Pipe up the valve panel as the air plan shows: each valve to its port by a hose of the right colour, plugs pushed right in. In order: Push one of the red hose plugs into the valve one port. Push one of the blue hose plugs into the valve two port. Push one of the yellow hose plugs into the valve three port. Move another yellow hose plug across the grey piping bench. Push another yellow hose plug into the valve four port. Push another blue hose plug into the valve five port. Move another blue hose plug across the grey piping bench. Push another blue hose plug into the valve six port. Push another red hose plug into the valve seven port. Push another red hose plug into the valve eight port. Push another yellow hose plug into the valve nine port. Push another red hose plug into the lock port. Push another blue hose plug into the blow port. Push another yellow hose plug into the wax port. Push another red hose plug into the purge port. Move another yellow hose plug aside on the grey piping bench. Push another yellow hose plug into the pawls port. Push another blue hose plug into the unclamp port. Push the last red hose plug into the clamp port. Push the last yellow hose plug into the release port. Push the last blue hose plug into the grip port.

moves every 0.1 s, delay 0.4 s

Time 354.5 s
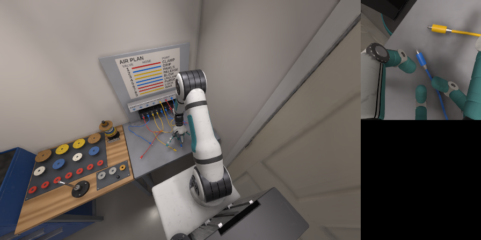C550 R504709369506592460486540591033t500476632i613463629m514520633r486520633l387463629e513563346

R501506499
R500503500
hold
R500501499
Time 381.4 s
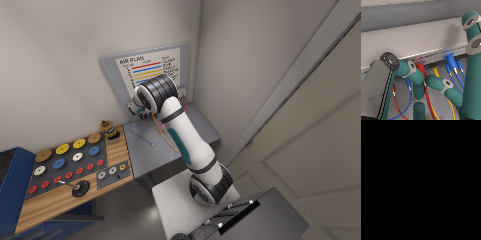C550 R437668430502564577573551455007t500495626i589471645m510512633r489509631l411471645e485558328

hold
hold
Rt500499501r508494496
hold
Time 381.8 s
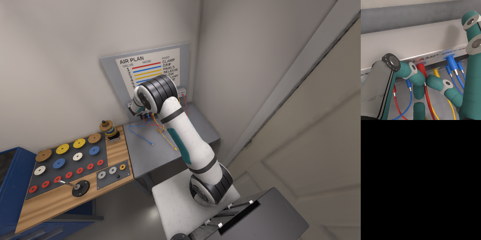C550 R437668431502564577573552455007t500496626i589471645m509513633r489510631l411471645e484558328

R498498507t500498502m494492494r507496497l500501500
R500498503t500497503m495493495r506497498
R502498499t500496504m495494496
R503498497r505498499
R503498496t500496503m495495496
R504498494t500497503i501499500l499499500
R505499493i502499499l498499499
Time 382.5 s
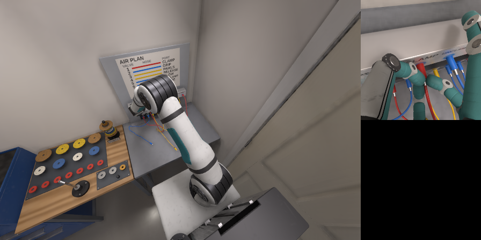C550 R437668430502564577573552455007t500495627i589471645m509512634r490509631l411471645e485557327

R505499493i503499498m496497497l497499498
R503498494i504499498m496498498r504500499l497499498
Ri504499498l496499498
Ri503499498
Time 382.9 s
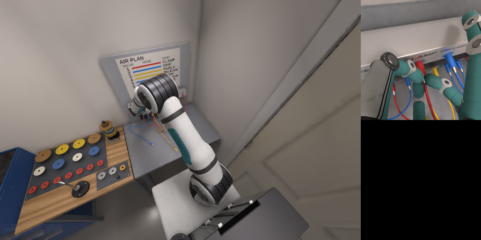C550 R438668428502564577573552455006t500492630i590471645m509509633r490508632l410471645e486556325

R502499498i502499499l497499499
Ri502499499l498499499
hold
Ri501500499l499500499
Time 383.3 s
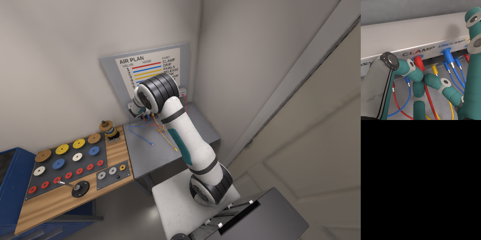C550 R439668426502564577573552455005t500492630i594469643m509508633r491507632l406470643e486556325

R503499497t500499501i502499499m497499498r503502499l498499498
R503498495t500493502i509497495m501504499r500506500l492497494
R504496491t500487502i514496490m504510499r496511500l486495490
R505495488t500486501i512497491m506511499r494512500l486496490
R506494485i507498493m505508501l491497493
R508494481i506498494m503504501
R512493476499496498500i504499496
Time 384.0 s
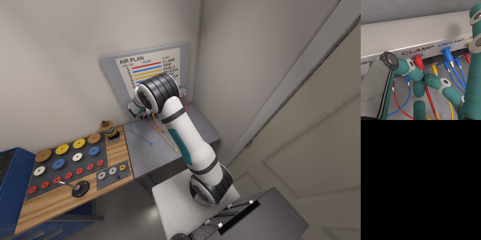C550 R439668425502564577573552455010t500487632i603466638m509510632r491510632l399467638e487554324

R518494470497488494500l499500499
R524499469495480490500
R529504471494474486500i504498496
R530509474493470484500
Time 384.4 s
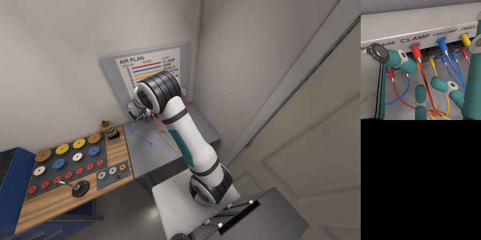C550 R442665418502564577573551456032t500476632i609465632m514519633r486519632l388463630e490549319

R529511477493467483500
R527512480492467483500
R525512481492467483500
R520510485494472486500
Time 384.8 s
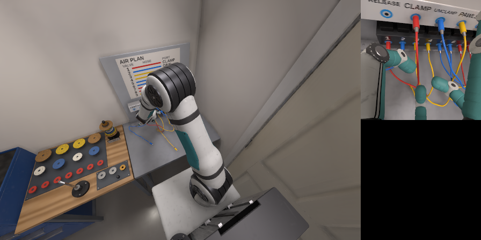C550 R451666405489571570592534480033t500475632i610464632m514520633r485520632l387464629e500541313

R514507490496481491500
R508505494497488495500
R505503496498493498500
hold
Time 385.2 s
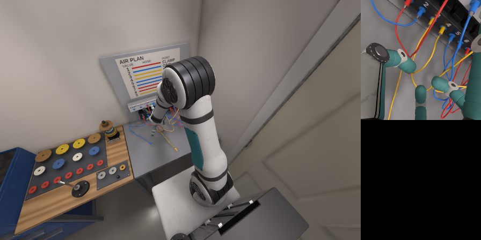C550 R461672395477582552596509527033t500475632i611464631m514520633r485520632l387464629e508538312

hold
hold
hold
R502499499500500500500
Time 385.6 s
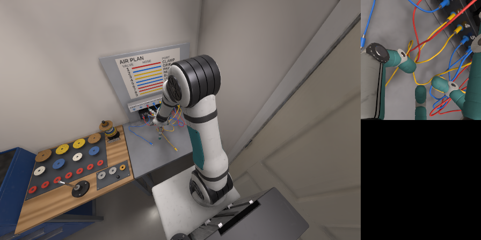C550 R464674392475586545591504542033t500475632i611464631m514520633r485520632l387464629e509538312

R502501498500499500500
R503502497499498499500
R506504495498496498500
R509506493498494497500
R511509491497490496500
R513511489495485494500
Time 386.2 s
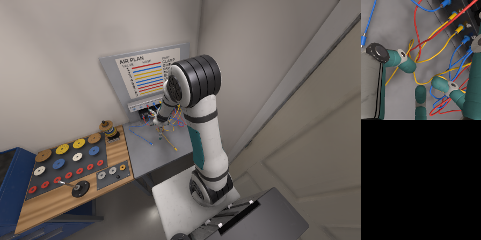C550 R464674392475586544590504543033t500475632i611464631m514520633r485520632l387464629e509538312

R516514487494478493500
R518516485493471492500
R518515485492467492500
R518515486491465491500
